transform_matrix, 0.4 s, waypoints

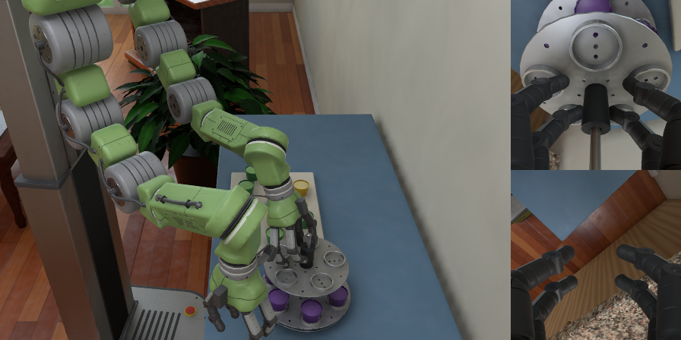R 427 -494 182, 0 1 -100, 84 -55 0, 42, tips 19 -29 146, 18 29 147, -18 29 147, -18 -29 146. L 521 -249 137, 31 -13 -94, 39 92 0, 54, tips 18 35 147, 18 -35 147, -18 -18 145, -18 20 145. Base. Camera 518 -1054 919, -9 81 -58, 99 12 0
right matrix: 0.546 0.838 0.003 0.427 0.838 -0.546 0.007 -0.494 0.007 -0.001 -1.000 0.182; gripper: 0.042; thumb: 0.019 -0.029 0.146; index: 0.018 0.029 0.147; middle: -0.018 0.029 0.147; ring: -0.018 -0.029 0.146
left matrix: -0.867 0.387 0.315 0.521 0.365 0.922 -0.129 -0.249 -0.340 0.003 -0.940 0.137; gripper: 0.054; thumb: 0.018 0.035 0.147; index: 0.018 -0.035 0.147; middle: -0.018 -0.018 0.145; ring: -0.018 0.020 0.145
base: 0.000 0.000 0.000

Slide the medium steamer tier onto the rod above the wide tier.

right matrix: 0.546 0.838 0.003 0.427 0.838 -0.546 0.006 -0.494 0.007 -0.001 -1.000 0.183; index: 0.018 0.030 0.147; ring: -0.018 -0.029 0.147
left matrix: -0.866 0.387 0.318 0.522 0.363 0.922 -0.132 -0.249 -0.345 0.001 -0.939 0.105; gripper: 0.053; middle: -0.018 0.005 0.135; ring: -0.018 -0.004 0.135
